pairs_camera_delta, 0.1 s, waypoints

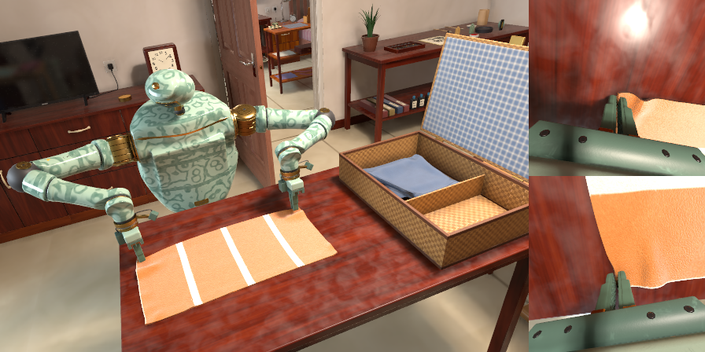R -403 264 1205, 18 88 43, 48 30 -82, 7. L 111 110 1355, 14 90 42, 34 36 -87, 5. Base. Camera 1596, -10 -85 -51

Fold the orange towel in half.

R: position x=-1 y=-5 z=-6 rotation rx=+0.1 ry=+0.0 rz=+0.1 grip=+1 | L: position x=+1 y=-3 z=-4 rotation rx=+0.2 ry=+0.0 rz=-0.3 grip=-1 | base forward=+0 left=+0 turn_left=+0.0
